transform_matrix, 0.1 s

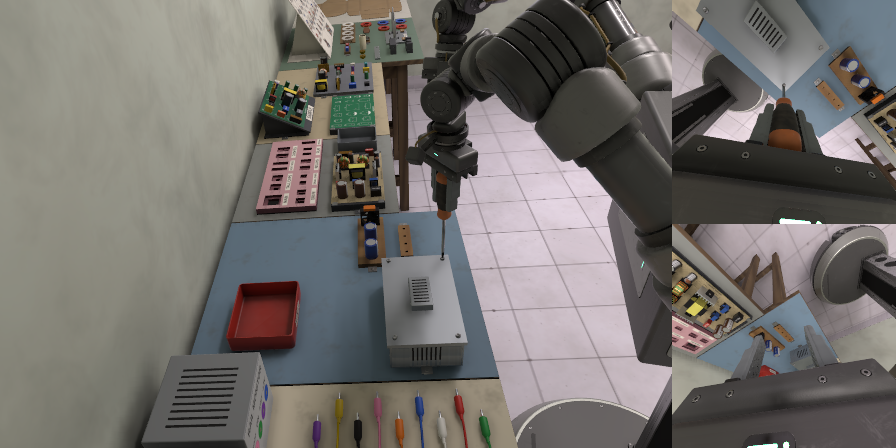R 478 -412 232, 4 34 -94, -99 12 0, 55. L 438 -69 220, 0 1 -100, 71 -71 -1, 29. Camera 372 720 782, 27 -74 -61, -96 -27 -10
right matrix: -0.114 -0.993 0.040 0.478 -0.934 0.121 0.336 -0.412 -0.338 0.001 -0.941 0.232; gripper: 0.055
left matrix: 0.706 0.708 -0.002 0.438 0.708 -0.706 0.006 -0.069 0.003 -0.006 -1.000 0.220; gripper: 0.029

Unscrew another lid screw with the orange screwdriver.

right matrix: -0.114 -0.993 0.040 0.478 -0.934 0.121 0.336 -0.412 -0.339 0.001 -0.941 0.232
left matrix: 0.963 0.268 0.001 0.437 0.268 -0.963 0.007 -0.069 0.003 -0.006 -1.000 0.220; gripper: 0.000
